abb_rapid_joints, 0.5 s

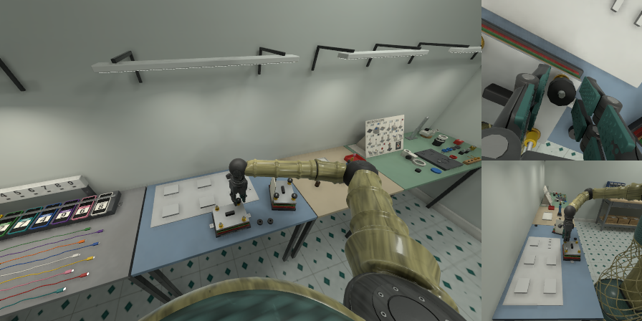R joints 69 51 95 114 73 85 55, 650 -189 112, 1 1 -100, 15 -99 -1, 38. Torso joints 722. Base. Camera 131 -28 831, 73 -25 -64, -32 -95 0
MoveAbsJ [68.7,50.9,95.3,114.3,72.9,84.7,54.9], vmax, fine, tool0;
g_MoveTo 37.9;
Set_torso [721.6];
Set_base [0.0,0.0,0.0];

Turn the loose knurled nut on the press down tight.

MoveAbsJ [72.4,51.1,90.9,114.3,74.6,82.5,-0.9], vmax, fine, tool0;
g_MoveTo 37.4;
Set_torso [720.6];
